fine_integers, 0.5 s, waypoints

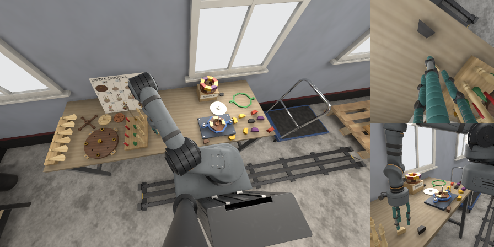R 411 284 70, -1 -1 -100, -95 31 0, 51. Base. Camera -1 160 938, 46 -7 -89, -16 -99 0
41127,28367,6979,18336,-25334,90,5077,0,0,0

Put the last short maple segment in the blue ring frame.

41501,29208,5573,18407,-25376,15,5077,-4,-17,-2
